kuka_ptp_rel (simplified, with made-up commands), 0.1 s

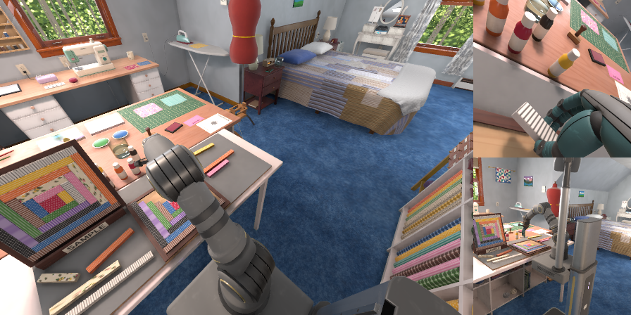R joints -8 35 -19 88 4 37 20, 573 -65 76, -20 11 -97, 86 -45 -23, 18, tips 13 24 104, 20 54 105, 6 54 105. Torso joints 554. Base. Camera -4 99 670, 49 -52 -70, -73 -69 0

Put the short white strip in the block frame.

PTP_REL {A1 -1.58, A2 -0.29, A3 -2.21, A4 0.96, A5 -0.07, A6 1.38, A7 3.83}
GRIP(3.5)
